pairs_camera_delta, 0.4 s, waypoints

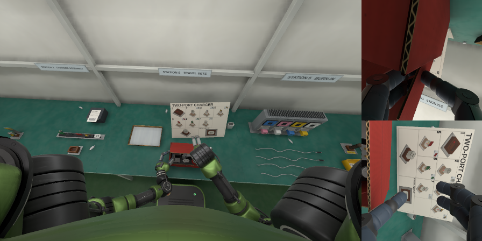R 87 129 764, -5 -33 94, -19 -93 -33, 42, tips 0 -30 146, 12 29 147, -12 29 147. L -69 215 927, 41 -69 60, -91 -28 30, 0, tips 0 6 143, 12 -7 146, -12 -9 145. Base. Camera 1014, 0 -51 -86

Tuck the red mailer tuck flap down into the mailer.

R: position x=-70 y=+22 z=-1 rotation rx=-2.0 ry=+0.4 rz=+13.4 grip=+1 thumb thumb_x=+0 thumb_y=+0 thumb_z=+0 index index_x=+0 index_y=+0 index_z=+0 middle middle_x=+0 middle_y=+0 middle_z=+0 | L: position x=+2 y=-1 z=+0 rotation rx=+0.2 ry=-0.1 rz=+0.1 thumb thumb_x=+0 thumb_y=-24 thumb_z=-13 index index_x=+0 index_y=+30 index_z=-19 middle middle_x=+0 middle_y=+21 middle_z=-12 | base forward=+0 left=+0 turn_left=+0.0
